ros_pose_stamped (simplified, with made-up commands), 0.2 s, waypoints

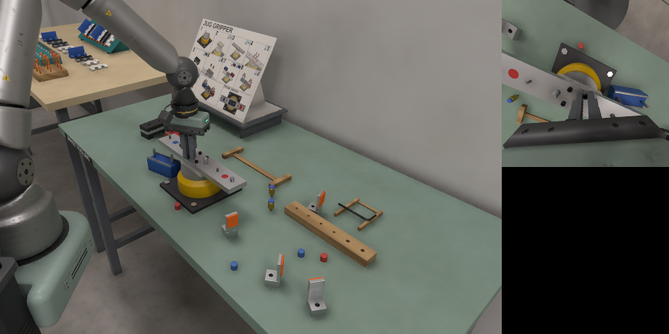R 362 -284 914, 0 0 -100, 29 96 0, 9. Base. Camera -528 -466 1433, 85 2 -53, 2 -100 0
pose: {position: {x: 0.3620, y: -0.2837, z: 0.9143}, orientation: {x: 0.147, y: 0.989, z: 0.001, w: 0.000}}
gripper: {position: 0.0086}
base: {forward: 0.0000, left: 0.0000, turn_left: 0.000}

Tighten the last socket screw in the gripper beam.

pose: {position: {x: 0.3619, y: -0.2834, z: 0.9154}, orientation: {x: 0.208, y: 0.978, z: 0.001, w: 0.000}}
gripper: {position: 0.0236}
base: {forward: 0.0000, left: 0.0000, turn_left: 0.001}
